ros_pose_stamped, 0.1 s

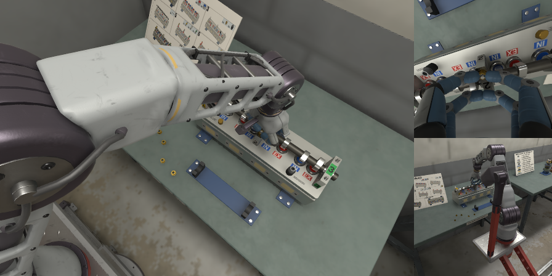R 888 -176 1057, 19 -5 -98, 27 96 0, 8, tips 19 -12 130, 18 12 130, -18 5 130, -18 -6 129. Base. Camera 558 -249 1639, 32 28 -91, 65 -76 -1
pose: {position: {x: 0.8878, y: -0.1757, z: 1.0566}, orientation: {x: 0.137, y: 0.986, z: -0.014, w: 0.098}}
gripper: {position: 0.0077}
thumb: {thumb_x: 0.0187, thumb_y: -0.0121, thumb_z: 0.1300}
index: {index_x: 0.0184, index_y: 0.0116, index_z: 0.1304}
middle: {middle_x: -0.0184, middle_y: 0.0055, middle_z: 0.1297}
ring: {ring_x: -0.0184, ring_y: -0.0062, ring_z: 0.1295}
base: {forward: 0.0000, left: 0.0000, turn_left: 0.000}

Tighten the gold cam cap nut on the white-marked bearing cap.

pose: {position: {x: 0.8832, y: -0.1831, z: 1.0556}, orientation: {x: 0.351, y: 0.931, z: -0.035, w: 0.093}}
gripper: {position: 0.0000}
thumb: {thumb_x: 0.0188, thumb_y: -0.0051, thumb_z: 0.1259}
index: {index_x: 0.0184, index_y: -0.0014, index_z: 0.1234}
middle: {middle_x: -0.0184, middle_y: -0.0055, middle_z: 0.1237}
ring: {ring_x: -0.0184, ring_y: 0.0048, ring_z: 0.1235}
